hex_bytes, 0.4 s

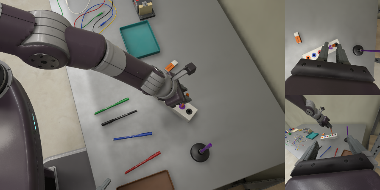R -52 656 -3, 59 18 78, 79 5 -61, 94. L 137 753 310, 54 83 15, 28 0 -96, 28. Camera 1721, 0 92 38, 100 0 0

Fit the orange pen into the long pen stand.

8007FF7FF8008008000007E480790C80E814809B2D
